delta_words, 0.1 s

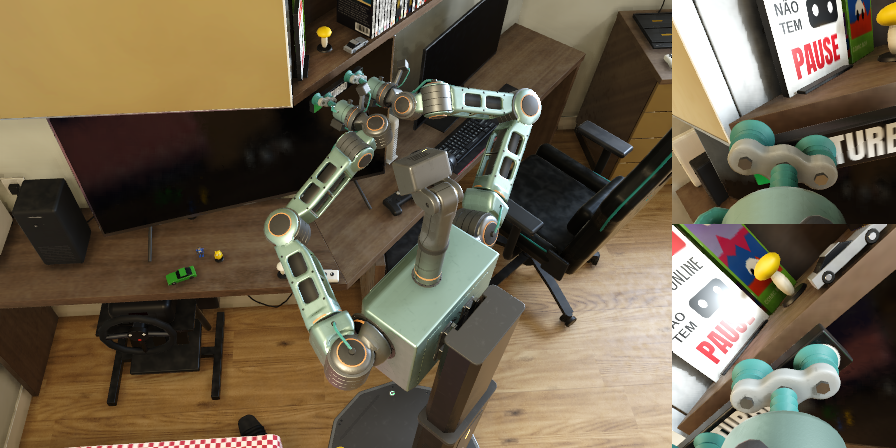R 43 1040 1356, -75 1 66, 58 50 65, 0. L -41 1040 1261, -74 0 67, 58 50 65, 0. Camera 2515, 0 78 63, 100 0 0

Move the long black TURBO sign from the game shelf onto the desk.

R down 17 near 1 ccw 1 L down 18 near 1 tipaway 0
